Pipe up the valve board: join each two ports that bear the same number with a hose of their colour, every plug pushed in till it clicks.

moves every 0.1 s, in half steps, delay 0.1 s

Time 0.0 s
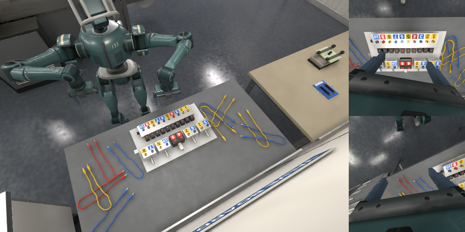C560 R386708388500600501597500524110e312662399 L493706389500600500597500524110e516662459

hold
B501499503
B503495511
B507490521
B511484533
B514479543
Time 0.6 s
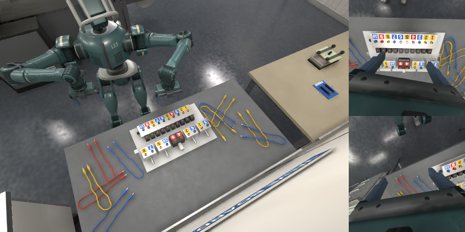C560 R389707385500600500596500529110e314662391 L496706392500600500596500529110e515662463

B517475552
B520472560
B523469567
B525467573
B526465577
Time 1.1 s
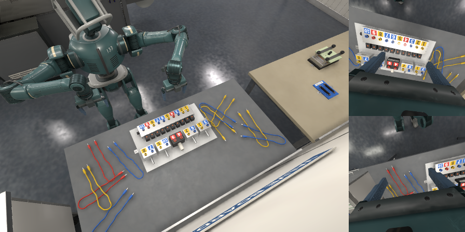C560 R402708372500600501587500550110e328662362 L504706402500600500587500550110e507662476

B527464579
B527464580
B527464579
B526465576
B525467572
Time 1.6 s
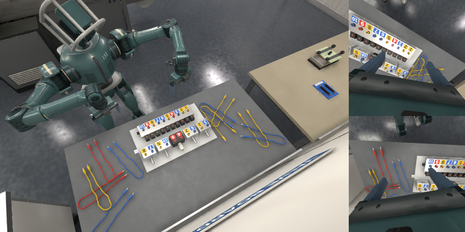C560 R422708360500600501569500572110e354662329 L512706418500600500569500572110e494662490

B522470566
B520473559
B517476551
B514480542
B510485532
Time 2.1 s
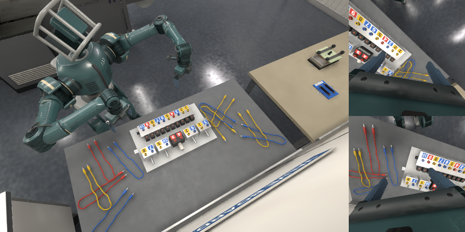C560 R438708355500600501553500585110e378662311 L514706430500600500553500585110e482662497

B506490521
B503496510
hold
hold
hold
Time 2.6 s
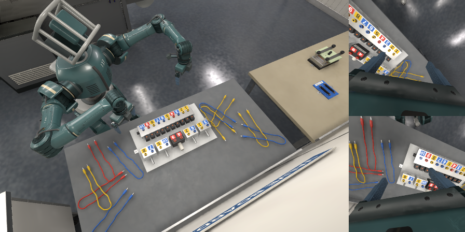C560 R441708355500600500549500587110e383662309 L514706433500600500550500587110e480662498

hold
R496504497499512498460
R494506497498526496460
R488510495495542496460
R486514494495552496460
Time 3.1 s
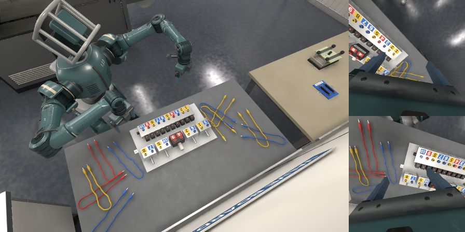C560 R440708354501600499560500580096e382662308 L514706433500600500550500587110e480662498

R483516493494558494460
R483514493494560494460
R483514493493560495460e487486500
R482516492492560498460
R482514492492560498468
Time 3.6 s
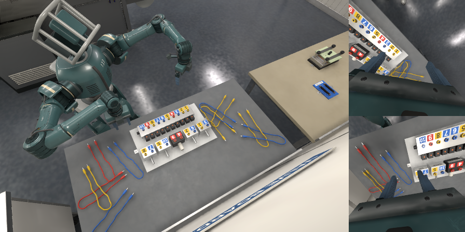C560 R436712353504600492592500540051e378661307 L514706433500600500550500587110e480662498

R480516492492560498500
R480514492492558498500
R480514492491558500500
R481514494492560502500e504486507
R479516495492560502500
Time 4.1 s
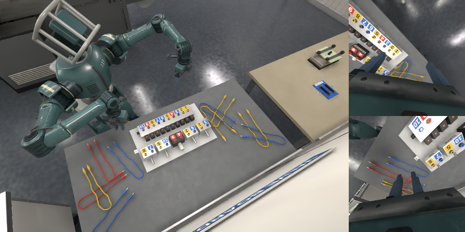C560 R431716351498599484599500487023e377659308 L514706433500600500550500587110e480662498

R478514493492560502500
R478514493493558504500
R479516495493560504500
R478516496493560504500
R478516496494558506500e502496504
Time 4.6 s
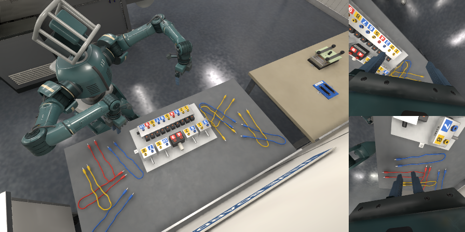C560 R425720349485597481578500438023e378657309 L514706433500600500550500587110e480662498

R478516496495558507500e498496501
R478518498497560506500e497500499
R480520497497560506500
R481522499497560506500
R479524500498558508500
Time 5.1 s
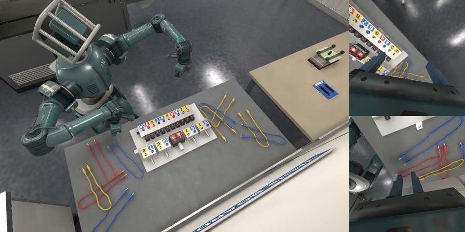C560 R419726348470595491530500405023e377658308 L514706433500600500550500587110e480662498

R480524501498558508500
R482526500500558509500
R482530500502560508500e484514491
R482536500502560508500
R483542502502558508500
